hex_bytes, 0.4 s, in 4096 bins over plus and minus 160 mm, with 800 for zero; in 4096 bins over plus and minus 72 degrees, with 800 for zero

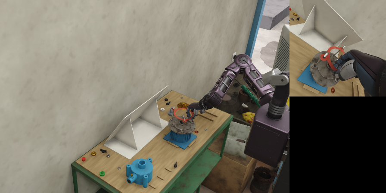R 309 1043 1413, -5 100 4, -72 -6 69, 6, tips 12 31 104, 20 50 105, 5 50 105, -9 35 47, -18 35 42. Base. Camera 1238, 2 54 84, 100 -5 0

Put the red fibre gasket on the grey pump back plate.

8037E6A30800800800FFF800800800800800800800800800800800800800800800800800800
